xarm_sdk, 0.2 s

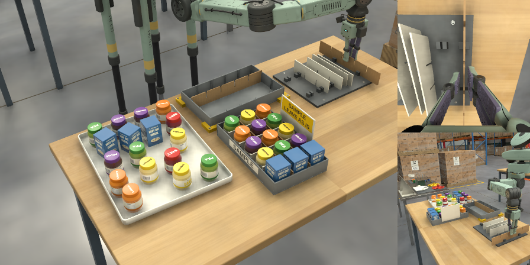R 807 260 63, 0 0 -100, 31 95 0, 16. Base. Camera 1416 -1319 1009, -52 58 -63, 77 64 -4
arm.set_servo_cartesian([807.0, 259.7, 63.2, -180.0, 0.1, 161.7])
arm.set_gripper_position(116)
base.move(0.0, 0.0, 0.0)

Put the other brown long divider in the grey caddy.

arm.set_servo_cartesian([806.8, 259.6, 60.7, -180.0, 0.1, 161.7])
arm.set_gripper_position(0)
base.move(-0.1, 0.0, 0.0)
